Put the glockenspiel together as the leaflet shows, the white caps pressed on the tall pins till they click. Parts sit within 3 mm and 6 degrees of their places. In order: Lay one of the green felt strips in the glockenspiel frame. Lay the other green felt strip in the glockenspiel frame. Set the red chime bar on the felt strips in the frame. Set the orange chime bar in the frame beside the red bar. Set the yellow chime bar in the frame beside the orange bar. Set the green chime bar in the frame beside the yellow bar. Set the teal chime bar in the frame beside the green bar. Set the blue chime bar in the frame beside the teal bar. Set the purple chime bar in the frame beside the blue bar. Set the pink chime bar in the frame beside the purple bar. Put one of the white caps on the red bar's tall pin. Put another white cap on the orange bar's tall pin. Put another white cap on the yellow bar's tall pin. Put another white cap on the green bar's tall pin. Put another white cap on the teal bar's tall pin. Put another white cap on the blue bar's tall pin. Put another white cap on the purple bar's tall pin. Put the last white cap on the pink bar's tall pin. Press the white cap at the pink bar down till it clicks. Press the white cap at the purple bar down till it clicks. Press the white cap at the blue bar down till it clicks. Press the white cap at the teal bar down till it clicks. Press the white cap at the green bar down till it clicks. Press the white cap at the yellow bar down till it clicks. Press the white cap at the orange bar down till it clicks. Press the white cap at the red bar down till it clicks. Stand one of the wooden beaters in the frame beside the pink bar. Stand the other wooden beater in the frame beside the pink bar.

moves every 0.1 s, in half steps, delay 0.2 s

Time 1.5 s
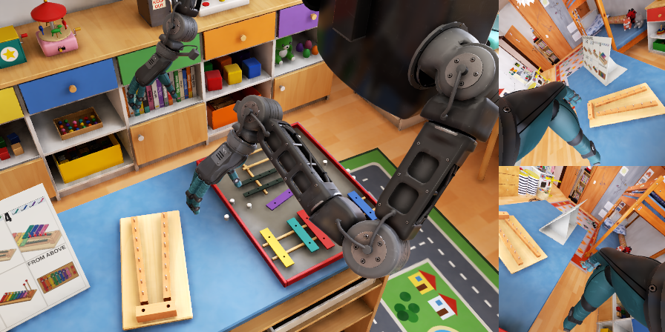C545 R439725542501600500413501450096t515488623i521606624m504606625r487607622e488602596 L485715446501600500587499550096t515512623i521394624m504394625r487393622e560684385

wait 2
Ri501500500r500489501
Ri502500500m501500500r500458494
Rm502500500r502436467
Rm502500500r503448447
Ri501500500r502476456
Rr501496478
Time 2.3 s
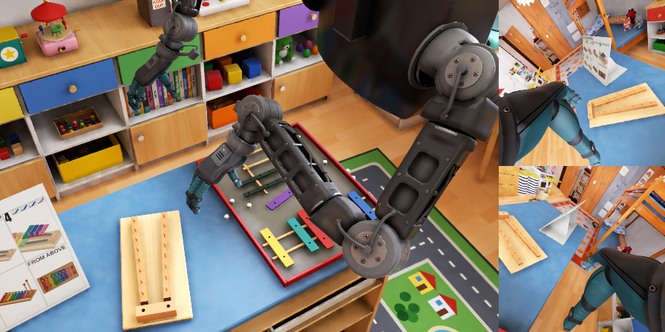C545 R439725542501600500413501450096t515488623i523605624m505606625r488565615e488602596 L485715446501600500587499550096t515512623i521394624m504394625r487393622e560684385

Rr500499493
Rt500501500i500499500m500499500r500500495
Rt500512501i500485501m500488500 L507500483
Ri500485501 L519500455
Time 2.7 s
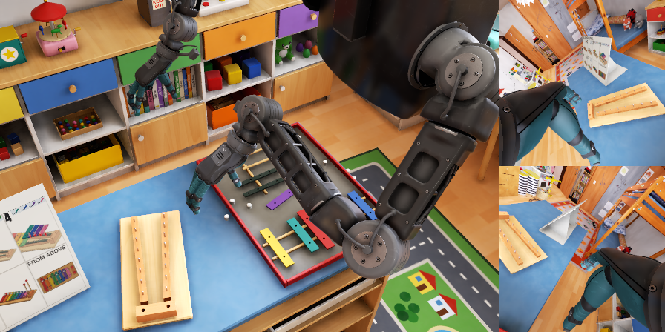C545 R439725542501600500413501450096t515488623i524605624m506606625r490540570e488602596 L485715446501600500587499550096t515512623i521394624m504394625r487393622e560684385

Rt500514501i500487500m500488500 L531500426
Rt500512500i500489500m500488500 L540500409
Rt500513500i500488500m500488500 L544500402e579468425
Rt500513500i500488500m500488500 L545500400e583460428
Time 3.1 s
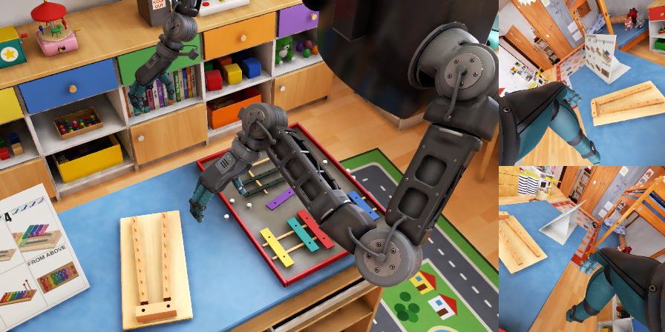C545 R439725542501600500413501450077t515500624i524590625m506595625r490540567e488602596 L488715438501600500587499550096t515512623i521394624m504394625r487393622e566683379

Rt500512500i500488500m500488500 L541500399e585454433
Rt500510500i500488500m500488500 L542500402
Rt500509500i500489500m500488500 L543500400
Rt500509500i500495500m500490500 L543502400
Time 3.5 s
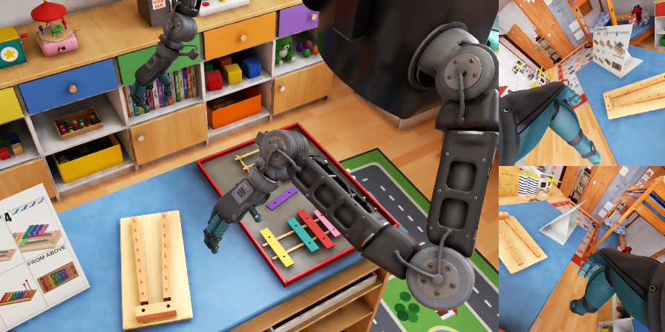C545 R439725542501600500413501450044t515517624i524574625m506578625r490540567e488602596 L498715415501600500587499550096t515512623i521394624m504394625r487393622e588673361

Rt500504500i500497500m500495500 L542500402
Rt500503500m500497500 L542500402
L543500400
Rt500506499i500496499m500496499r500500498 L543500400
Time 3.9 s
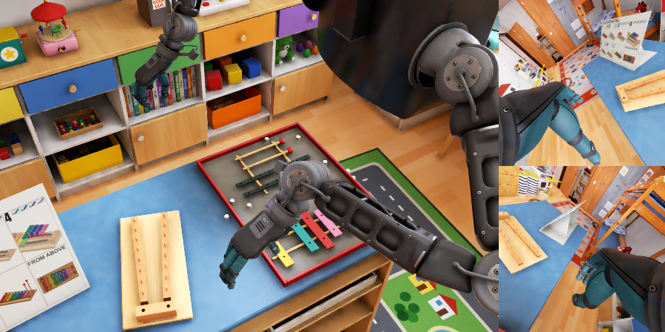C545 R439725542501600500413501450026t515525624i524566625m506567625r490540567e488602596 L507715394500600501587499550096t515512623i521394624m504394625r487393622e606659353

Rt500501500i500499500m500499500r500500499 L542500402
Rt500505499i500498499m500497499 L542500404
Rt500499500i500502500m500501500r500500501 L536500415
L527500433
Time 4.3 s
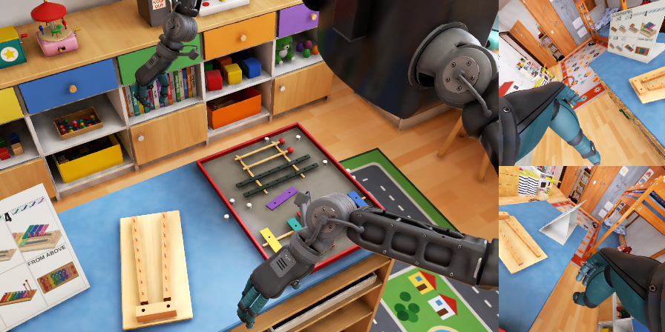C545 R439725542501600500413501450021t515528624i524564625m506564625r490540565e488602596 L516715373500600500587499550096t515512623i521394624m504394625r487393622e621643350

L515500461
L507502483
hold
hold
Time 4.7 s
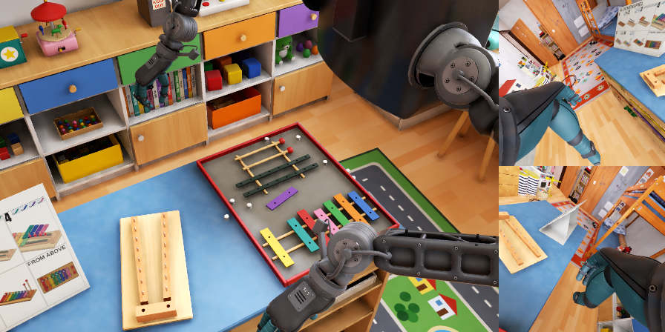C545 R439725542501600500413501450022t515528624i524565625m506565625r490540566e488602596 L521715361500600501587500550096t515512623i521394624m504394625r487393622e626636350

hold
R500506500 L500504500
R500518500e500518500 L500518500e496514499
R500536500e500536500 L500536500e496532499
R502550501e499550502 L500550500e498548499
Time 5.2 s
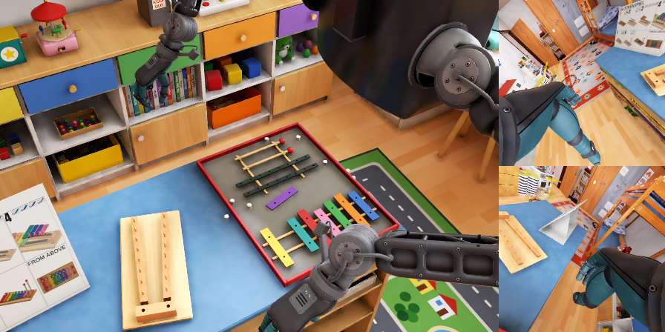C545 R439726542501600500413501450022t515528624i524565625m506565625r490540566e488602596 L521715361500600500586500550096t515512623i521394624m504394625r487393622e626636350

R500550500e499552502 L502550501e498548499
R500548500e500548500 L500548500e498546499
R500546500e500546500 L500546500e500546500
R500540500e501538498 L500540500e500544500
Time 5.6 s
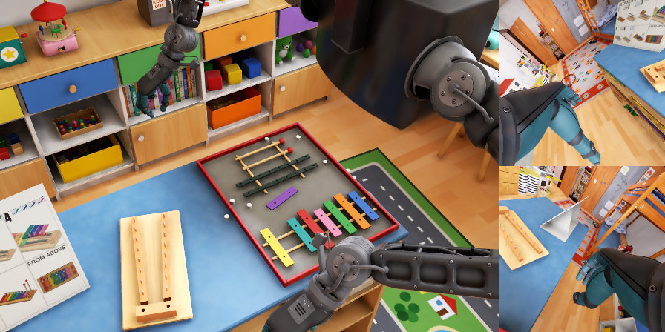C545 R439736542501600500413501450022t515528624i524565625m506565625r490540566e487614596 L521726361500600500586499550096t515512623i521394624m504394625r487393622e625647350

R500526500e501524496 L502526501e502532501
Re502508499
hold
hold
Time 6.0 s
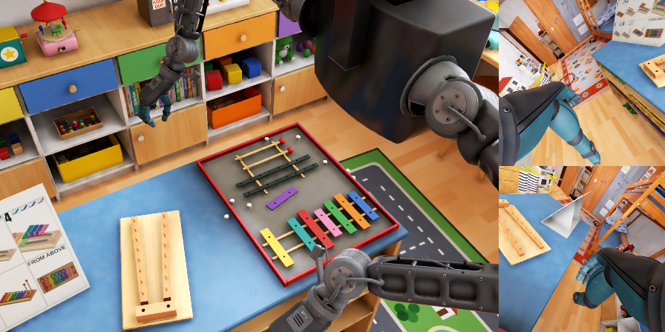C545 R439743542501600500413501450022t515528624i524565625m506565625r490540566e488619596 L521732361500600500586499550096t515512623i521394624m504394625r487393622e626653350

hold
hold
hold
R502504499
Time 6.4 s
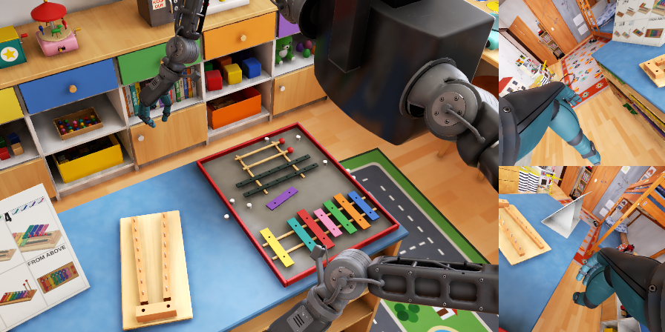C545 R439743542501600500413501450022t515528624i524565625m506565625r490540566e488619596 L521732361500600500586500550096t515512623i521394624m504394625r487393622e626653350

R508512494498502499500
R514520487
R521528483496504499500
R528534481496506499500
R536542477494506498500e499548510
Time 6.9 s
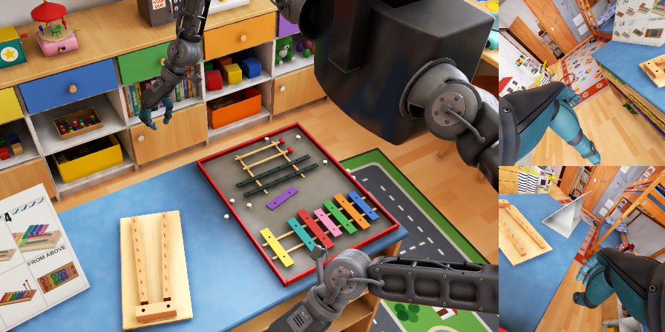C545 R441745541501600499413501451022t515528624i524565625m506565625r490540566e488622597 L521732361500600500586500550096t515512623i521394624m504394625r487393622e626653350

R544548471492508498500e499554510
R549550466492510500500
R554550463492512500500
R560552463490514499500 L500500500
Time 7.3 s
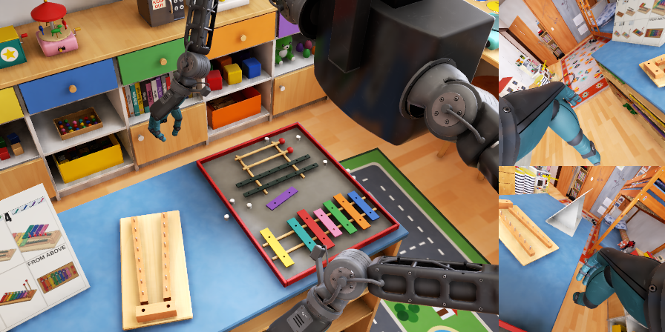C545 R449754535502600494410499456022t515528624i524565625m506565625r490540566e488635599 L521732361500600500586500550096t515512623i521394624m504394625r487393622e626653350

R567550461490518497500
R571548460488522497500
R575544461490524499500e547592511
R577538461490528499500e560596508
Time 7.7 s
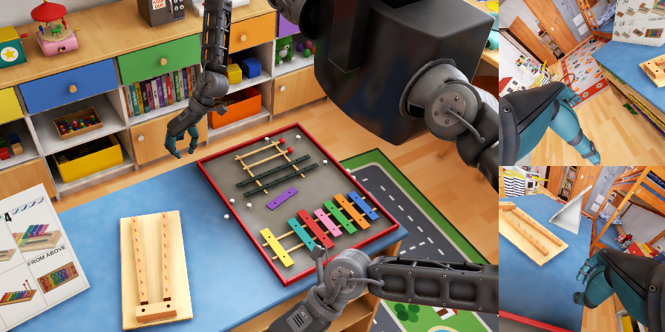C545 R460763528502599488406498465022t515528624i524565625m506565625r490540566e491648602 L521732361500600500586500550096t515512623i521394624m504394625r487393622e626653350

R580534466490530497500e571590507
R578526468490534497500e575586500
R578520472494536498500e584582497
R577514476495540496500e591576492
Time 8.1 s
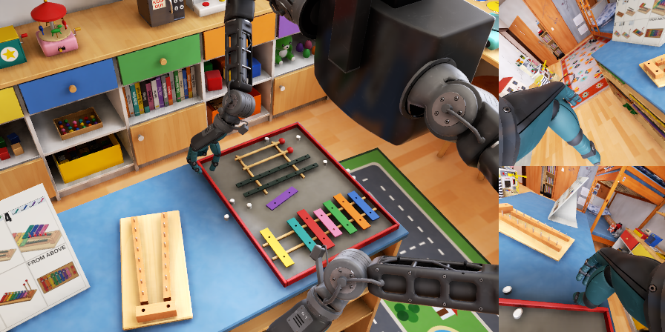C545 R477772519500598480401497487022t515528624i524565625m506565625r490540566e506671603 L521732361500600500586500550096t515512623i521394624m504394625r487393622e626653350

R575508484497542497500e599568488
R573504491499544496500e604558484
R571500497501544496500e606548478
R568494500504544495500e607540474
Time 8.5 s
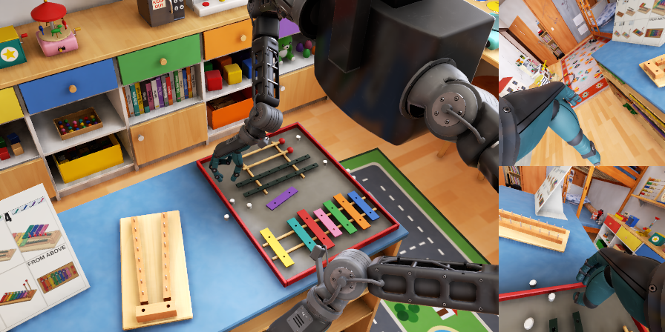C545 R493774515496597477401499516022t515528624i524565625m506565625r490540566e526685601 L521732361500600500586500550096t515512623i521394624m504394625r487393622e626653350

R566492508505544495500e606532471
R565488512508544494500e602522468
R562486515510544494500e597516465
R558484516510542494500e591508463
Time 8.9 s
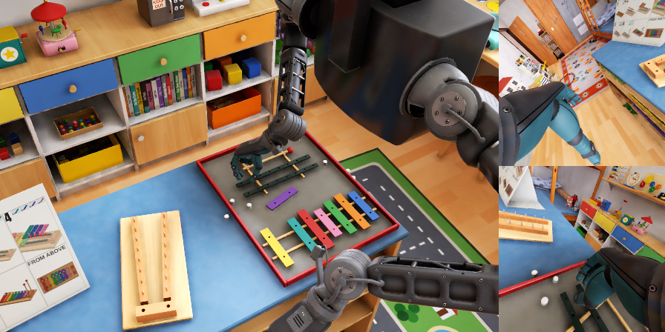C545 R507773516493598482411502546022t515528624i524565625m506565625r490540566e548692595 L521732361500600500586500550096t515512623i521394624m504394625r487393622e626653350

R555486519510538494500e585502464
R552484521512536493500e576498465
R549484518512532493500e568496465
R541484516510528494500e559494467
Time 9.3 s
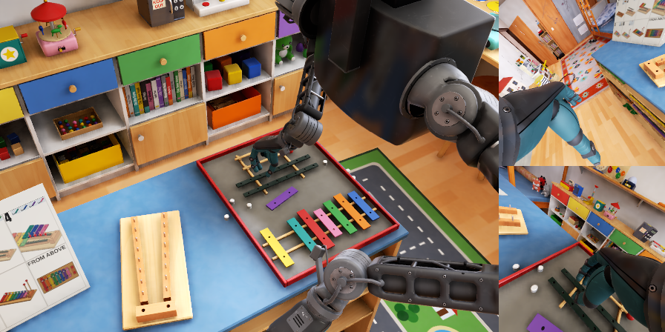C545 R517770519493599490426501568022t515528624i524565625m506565625r490540566e562692590 L521732361500600500586500550096t515512623i521394624m504394625r487393622e626653350

R537486515510524494500e549492472
R530486512509520496500e540494476
R523488508507516496500
R517494507505512497500
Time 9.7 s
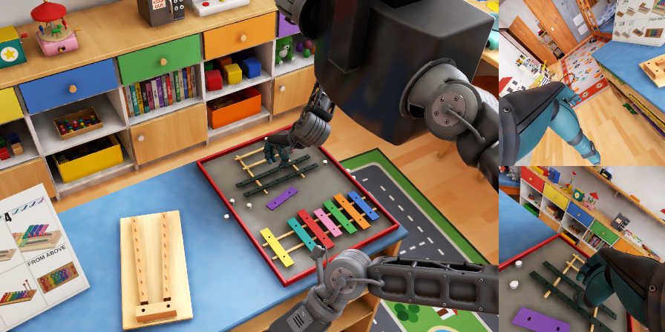C545 R528766524497600500443498582022t515528624i524565625m506565625r490540566e576691582 L521732361500600500586500550096t515512623i521394624m504394625r487393622e626653350

R509496505
hold
R500500500
hold
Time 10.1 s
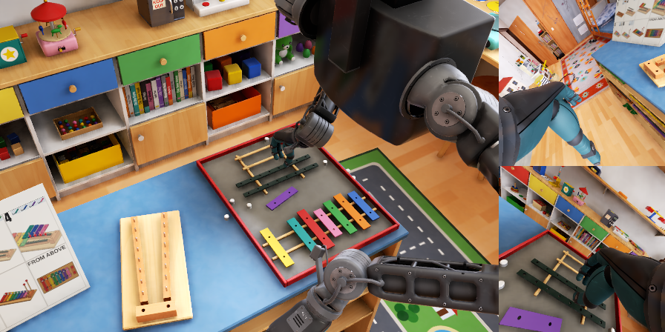C545 R530765525498600503449496586022t515528624i524565625m506565625r490540566e579690581 L521732361500600500586500550096t515512623i521394624m504394625r487393622e626653350

R500500500500502500500
R500504500
R501524498
R501546498
R502562499
